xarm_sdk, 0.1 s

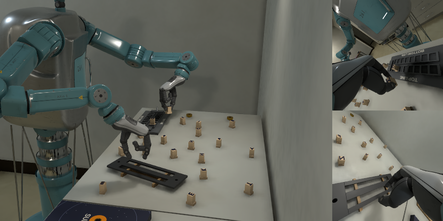R 385 -404 82, 1 1 -100, 100 1 1, 19, tips 15 24 124, 15 71 126, 7 44 74. L 491 61 83, 0 -17 -98, 81 57 -10, 5, tips 15 -33 124, 16 -61 125, 7 -45 62. Base. Camera 460 -1396 564, 1 95 -32, 100 -2 0
right.set_servo_cartesian([384.7, -403.6, 81.6, 179.7, -0.5, 90.7])
right.set_gripper_position(165)
right.move_thumb(15.3, 23.5, 124.3)
right.move_index(15.1, 70.6, 125.7)
right.move_middle(6.6, 43.8, 74.1)
left.set_servo_cartesian([490.6, 60.9, 83.0, -174.3, 8.3, 125.9])
left.set_gripper_position(43)
left.move_thumb(15.3, -32.8, 123.9)
left.move_index(15.9, -60.6, 125.1)
left.move_middle(6.8, -44.8, 62.4)
base.move(0.0, 0.0, 0.0)

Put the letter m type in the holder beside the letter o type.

right.set_servo_cartesian([365.3, -448.6, 81.1, 180.0, 0.0, 82.6])
right.set_gripper_position(167)
right.move_thumb(15.5, 23.5, 124.3)
right.move_index(15.0, 70.3, 125.7)
right.move_middle(6.5, 43.5, 73.9)
left.set_servo_cartesian([466.7, 58.0, 83.1, -173.4, 9.5, 107.4])
left.set_gripper_position(0)
left.move_thumb(16.3, -45.2, 120.3)
left.move_index(17.5, -49.0, 121.3)
left.move_middle(6.7, -44.4, 62.7)
